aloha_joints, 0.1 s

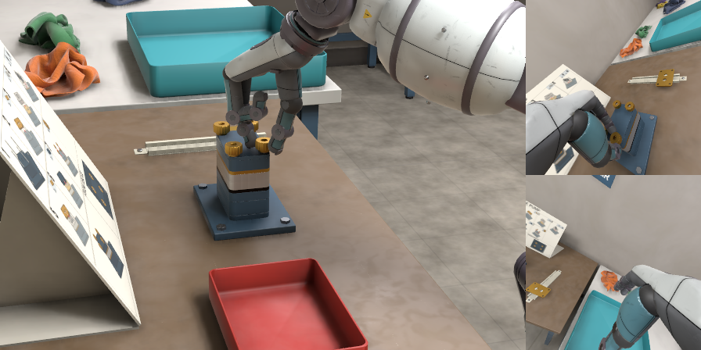R joints 30 106 -4 127 85 -58 42, 545 -429 445, 0 0 -100, 100 0 0, 119, tips 21 -14 152, 30 130 154, 6 130 155. L joints 51 47 -39 109 55 -67 7, 683 201 134, -1 0 -100, -82 57 1, 9, tips 20 -36 153, 24 -76 154, 9 -55 82. Torso joints 524. Camera 837 1342 585, -12 -91 -40, -99 13 1
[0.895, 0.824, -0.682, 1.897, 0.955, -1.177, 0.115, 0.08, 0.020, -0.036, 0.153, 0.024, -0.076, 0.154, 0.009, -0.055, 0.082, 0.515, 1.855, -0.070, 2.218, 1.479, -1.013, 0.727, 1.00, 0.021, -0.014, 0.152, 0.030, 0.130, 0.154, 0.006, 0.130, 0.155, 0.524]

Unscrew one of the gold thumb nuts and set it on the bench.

[0.870, 0.814, -0.669, 1.934, 0.836, -1.203, 0.276, 0.08, 0.021, -0.036, 0.153, 0.024, -0.077, 0.154, 0.009, -0.055, 0.084, 0.509, 1.856, -0.065, 2.218, 1.478, -1.013, 0.728, 1.00, 0.021, -0.014, 0.152, 0.030, 0.130, 0.154, 0.006, 0.130, 0.155, 0.524]
